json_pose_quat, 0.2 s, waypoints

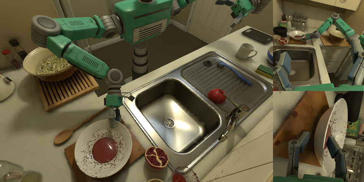R 540 -541 223, 72 -43 -54, 27 -54 80, 40. L 500 88 546, -20 -98 -7, -91 15 39, 116. Base. Camera 819 -628 808, -51 37 -78, 58 82 1
{"right": {"position": [0.540, -0.541, 0.223], "rotation": [0.373, 0.824, 0.300, 0.303], "gripper": 0.040}, "left": {"position": [0.500, 0.088, 0.546], "rotation": [0.603, 0.568, -0.462, 0.317], "gripper": 0.116}, "base": [0.000, 0.000, 0.000]}

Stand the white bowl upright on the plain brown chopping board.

{"right": {"position": [0.524, -0.532, 0.242]}, "left": {"rotation": [0.603, 0.567, -0.462, 0.318]}}
